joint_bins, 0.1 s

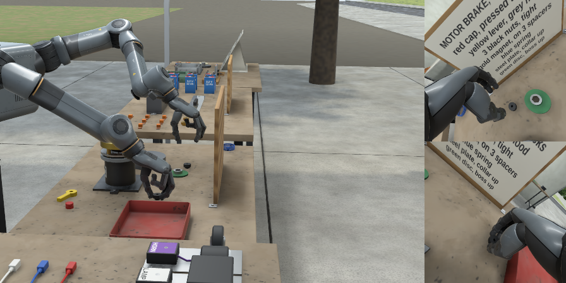R joints 96 39 -118 73 92 -21 37, 744 -94 34, 1 1 -100, 91 42 1, 16, tips 17 29 123, 25 61 125, 6 60 124, -14 43 56. L joints 98 69 -111 106 59 -53 90, 664 239 109, 0 0 -100, -95 -30 0, 48, tips 17 -15 123, 27 -79 124, 6 -79 124, -13 -40 67. Torso joints 542. Base. Camera 1490 -1343 591, -40 87 -27, 91 42 1

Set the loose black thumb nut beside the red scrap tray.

128 128 128 128 128 128 128 4 128 127 128 128 128 128 128 129 128 128 128 128 128 128 128 128 128 128 128 129 128 128 128 128 128 128 128 128 128 128 128 128 128 128 128 128
